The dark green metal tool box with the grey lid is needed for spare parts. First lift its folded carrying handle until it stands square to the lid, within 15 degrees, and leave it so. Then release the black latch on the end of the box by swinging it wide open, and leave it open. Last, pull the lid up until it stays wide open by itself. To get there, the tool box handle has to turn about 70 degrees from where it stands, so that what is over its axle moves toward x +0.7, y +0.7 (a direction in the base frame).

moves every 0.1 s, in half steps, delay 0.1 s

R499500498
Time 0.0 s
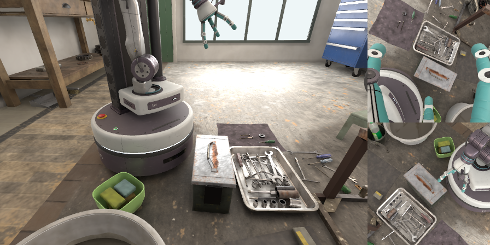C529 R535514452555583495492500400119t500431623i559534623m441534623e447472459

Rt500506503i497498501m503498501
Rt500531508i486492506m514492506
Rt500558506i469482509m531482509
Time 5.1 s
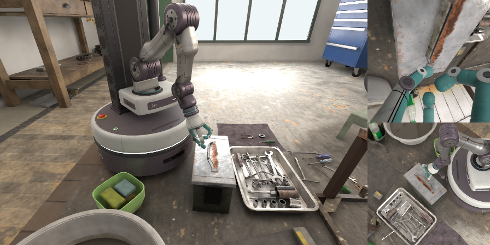C529 R518607397535587464581453465008t500500623i514508591m486508591e499501416

R500552500
R503552500
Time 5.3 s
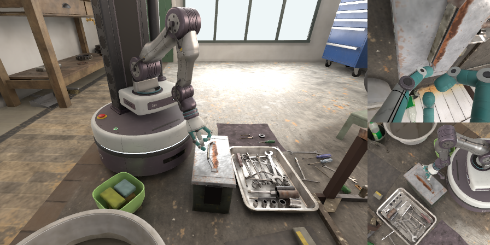C529 R518611397535587464581453465008t500500623i514508591m486508591e502506414

R506542498500498500500
R510528499
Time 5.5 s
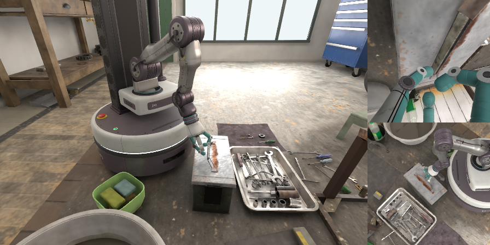C529 R518616396535587464581453465008t500500623i514508591m486508591e504511412

R513514500500498500500
R517504499500496500500
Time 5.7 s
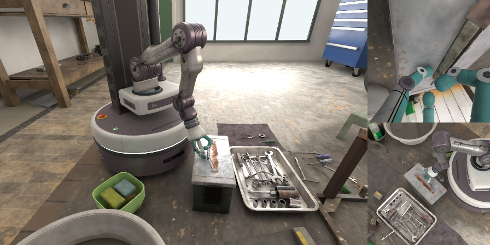C529 R519619396535587465582453466009t500502622i514508591m486508591e505513412

R519498497t500497502
R519490497500496500500t500496502
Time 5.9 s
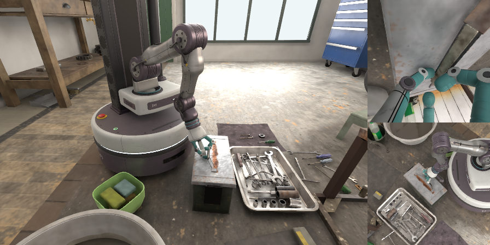C529 R521619396535587465582453467009t500502622i514508591m486508591e505512412

R517486496
R512482498
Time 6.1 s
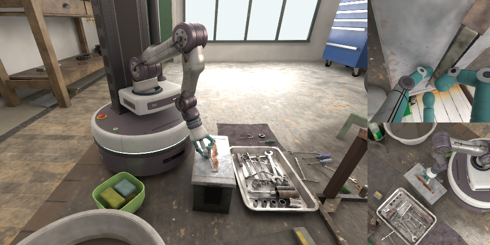C529 R523618396536587466583453468008t500499624i514508591m486508591e505511414

R510480499499498498500
R510482499t500502499
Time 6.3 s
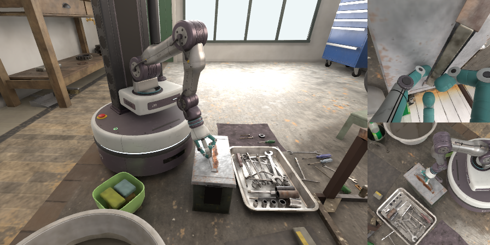C529 R524616396536587466583453468009t500497624i514508591m486508591e505509415

R507488499500498500500
R504492499t500503499
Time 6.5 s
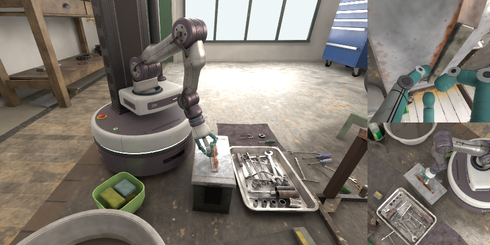C529 R525615396536587466583453469009t500497625i514508591m486508591e504508415

Rt500503498
Rt500504498
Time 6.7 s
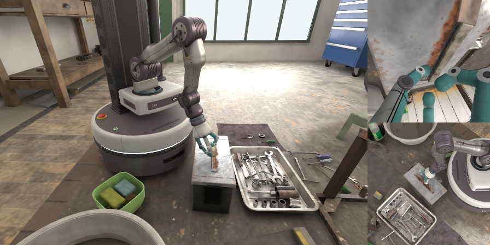C529 R525614396536587466583453469009t500497625i514508591m486508591e504508415

Rt500504497
Rt500504498
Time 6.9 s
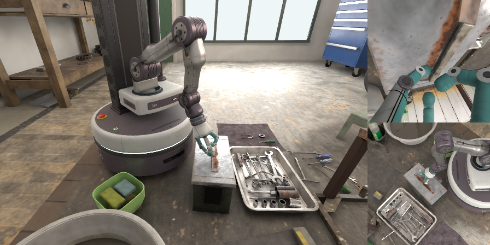C529 R525614396536587466583453469009t500498624i514508591m486508591e504508415

Rt500504498
Rt500504498
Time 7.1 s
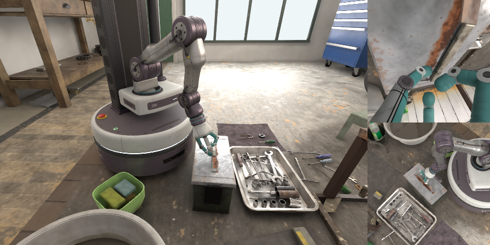C529 R525614396536587466583453469008t500500623i514508591m486508591e504508415

hold
hold
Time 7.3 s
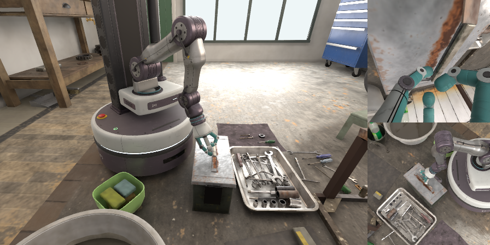C529 R525614396536587466583453469008t500501623i514508591m486508591e504508415

Rt500502499
hold
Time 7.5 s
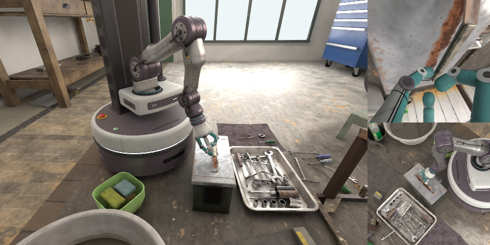C529 R525614396536587466583453469008t500501623i514508591m486508591e504508415

hold
R497496500500498500500
R494494499500496503500t500501500
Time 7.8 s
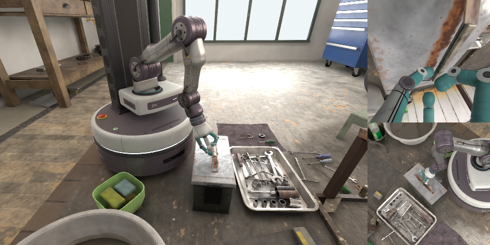C529 R525614396536587466583453470008t500501623i514508591m486508591e504507415

R490488488498490510500
R488482471497486515500t500499500
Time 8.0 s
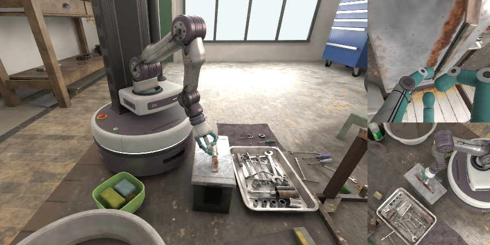C529 R524613395535588466585455472009t500502623i514508591m486508591e503506415

R492482447497480521500t500498501
R496486423496478524500
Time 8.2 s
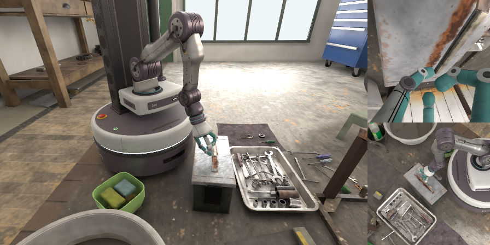C529 R523611390531589468590461479008t500501623i514508591m486508591e500504415

R500490403498474525500
R504492395499474524500
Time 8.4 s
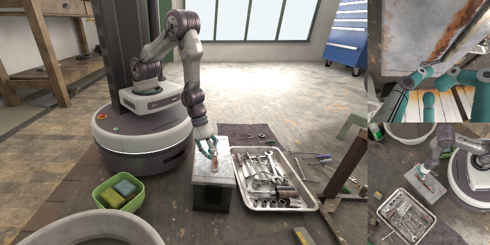C529 R523611381526592469594469487008t500500623i514508591m486508591e498504412

R506498401501472523500
R505502410502470522500
